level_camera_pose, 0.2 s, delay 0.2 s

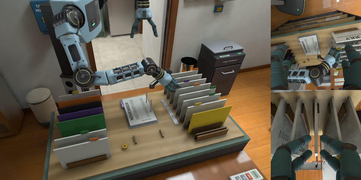R 208 620 759, 68 71 18, -26 0 97, 17, tips 19 -17 131, 19 16 131, -19 16 131, -19 -16 131. L 41 395 934, 1 97 -23, 100 0 6, 112, tips 19 66 131, 19 -66 131, -19 -66 131, -19 66 131. Base. Camera 768, -1 65 76, 100 2 0
R552655440568571518474500597017t500500500i500500500m500500500r500500500 L510599484501597477600500506112t500500500i500500500m500500500r500500500 B500500500

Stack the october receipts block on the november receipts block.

R553656440568571518475500597007t500506500i500495500m500495500r500504500
